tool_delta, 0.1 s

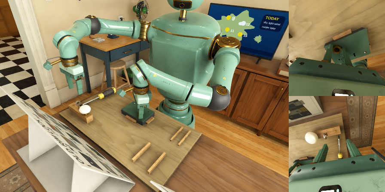R -296 423 672, -1 100 0, -78 -1 63, 60. L 0 499 601, 0 100 0, -24 0 97, 25. Base. Camera 551, 2 56 83, 100 -4 0

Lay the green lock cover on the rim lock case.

R500500500 L500500501500500500511 B500500500
